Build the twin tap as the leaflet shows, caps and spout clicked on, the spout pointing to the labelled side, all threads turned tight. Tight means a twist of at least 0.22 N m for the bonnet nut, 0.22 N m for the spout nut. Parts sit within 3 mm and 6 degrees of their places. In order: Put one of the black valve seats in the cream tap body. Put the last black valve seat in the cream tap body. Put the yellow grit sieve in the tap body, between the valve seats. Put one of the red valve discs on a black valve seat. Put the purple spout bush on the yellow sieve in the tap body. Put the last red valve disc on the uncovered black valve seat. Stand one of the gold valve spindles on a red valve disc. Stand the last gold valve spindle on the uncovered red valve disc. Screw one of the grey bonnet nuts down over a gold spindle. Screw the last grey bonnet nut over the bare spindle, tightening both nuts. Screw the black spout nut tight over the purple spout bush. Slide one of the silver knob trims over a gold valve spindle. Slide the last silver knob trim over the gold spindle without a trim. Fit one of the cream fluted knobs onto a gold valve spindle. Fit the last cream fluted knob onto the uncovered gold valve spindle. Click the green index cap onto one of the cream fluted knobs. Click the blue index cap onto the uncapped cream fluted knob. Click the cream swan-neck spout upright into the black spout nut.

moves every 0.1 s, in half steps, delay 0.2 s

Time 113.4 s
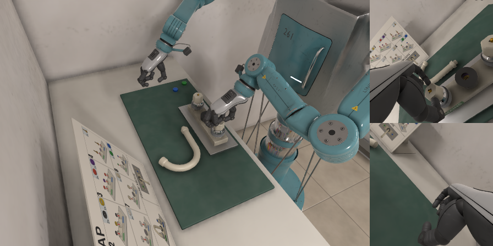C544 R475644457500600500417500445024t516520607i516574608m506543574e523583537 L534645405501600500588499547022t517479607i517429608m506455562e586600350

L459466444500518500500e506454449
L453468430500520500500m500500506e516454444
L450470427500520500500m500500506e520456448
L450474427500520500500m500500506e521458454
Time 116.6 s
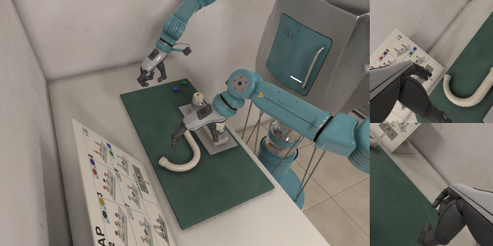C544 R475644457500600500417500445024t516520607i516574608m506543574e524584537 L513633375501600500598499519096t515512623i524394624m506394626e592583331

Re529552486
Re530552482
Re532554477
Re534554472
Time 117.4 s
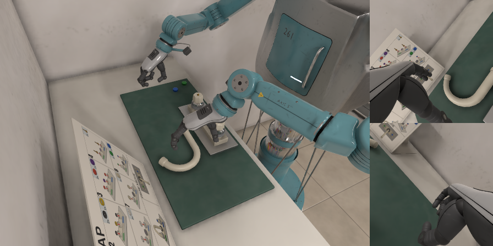C544 R475644457500600499417500445024t516520607i516574608m506543574e537606530 L513633375501600500598499519096t515512623i524394624m506394626e592583331

hold
hold
hold
hold
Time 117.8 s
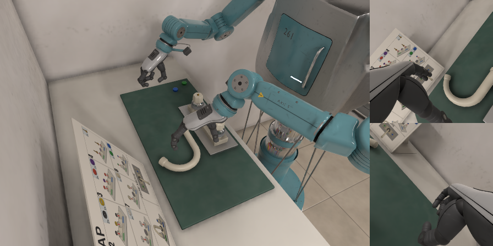C544 R475644457500600500417500445024t516520607i516574608m506543574e543614522 L513633375501600500598499519096t515512623i524394624m506394626e592583331

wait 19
R518508519500502500500t500502499i500499499 L501508501500512500500t500490501i500509501m500505499
R539518541500506500500t500503499i500497499m500500499 L500516503500522500500t500484501i500514501m500511499
R555524556500508500500m499500500 L500520503500526500500t500484501i500515501m500512500
R564528564500508500500i500499500m500500499 L500522503501526501500t500487500i500512500m500513500
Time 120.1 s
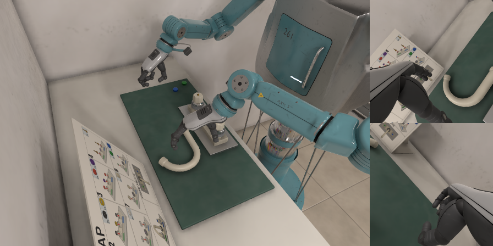C544 R477645458500600500416500445023t516520607i516574608m506543574e544614524 L513634376501600500599499516096t515510623i524396625m506395625e593583331

R565530568500510500500t500503499i500497499m500500498 L500522503501526501500t500487500i500512500m500513500
R565532568500510500500t500499500i500500501m501500500 L500522503500526500500t500486500i500512500m500512500
R565534568500508500500t500501500i500498499 L500520503499526501500t500487500i500512500m500512500
R562536565503508500500t501500501i500500501m500500501 L500520503500526500500t500496500i500506500m500512500e500492494
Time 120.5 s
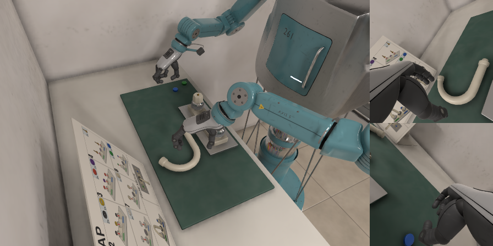C544 R489650471500600500413500451019t516523606i517571607m506544573e558614537 L513638376500600500600500497064t515492624i524414625m506411625e595584330

R553536554503508500500i500498499 L500520503500526500500t500498500i500505500m500510500e498490496
R540534542500506500500t501503499i501496499m500500498 L499520501500526500500t500498500i500504500m500505500
R524522524500504500500t500500501i500500501m500500501 L500520503500526500500i500503500m500503500
Rt500500501i500501501m500500501 L500520503500526500500t500499500m500501500
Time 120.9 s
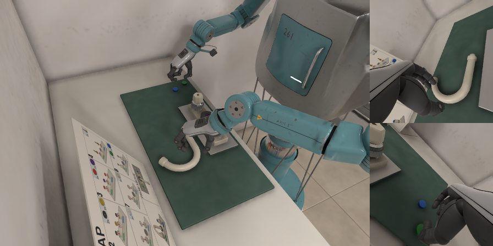C544 R502658485499600500410500456018t517524606i517570607m506543574e575610548 L513643377500600500597500477042t515482624i524425625m506425625e595582329

Rt500499501 L499520501500524500500t500495499i500503499m500504499
L497520503501524501500t500499500i500501500m501500500
L499522504500526500500t500495500i500503500m500502500
L500520503500526500500t500501501i500499501m500498501
